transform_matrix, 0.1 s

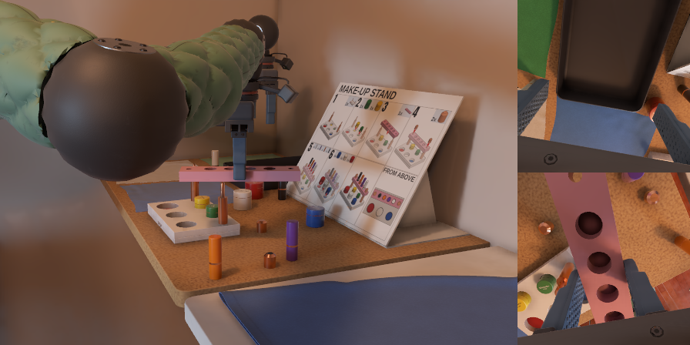R 629 -273 143, 0 0 -100, -36 -93 0, 42. L 859 174 174, 0 0 -100, 0 -100 0, 110. Base. Camera 282 -1177 354, 38 90 -22, 92 -39 0
right matrix: 0.932 -0.363 0.000 0.629 -0.363 -0.932 0.003 -0.273 -0.001 -0.003 -1.000 0.143; gripper: 0.042
left matrix: 1.000 0.001 -0.003 0.859 0.001 -1.000 0.003 0.174 -0.003 -0.003 -1.000 0.174; gripper: 0.110
base: 0.000 0.000 0.000

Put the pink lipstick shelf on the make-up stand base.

right matrix: 0.867 -0.499 -0.001 0.629 -0.499 -0.867 0.004 -0.252 -0.003 -0.003 -1.000 0.146; gripper: 0.035
left matrix: 1.000 0.001 -0.002 0.859 0.001 -1.000 0.002 0.174 -0.002 -0.002 -1.000 0.174
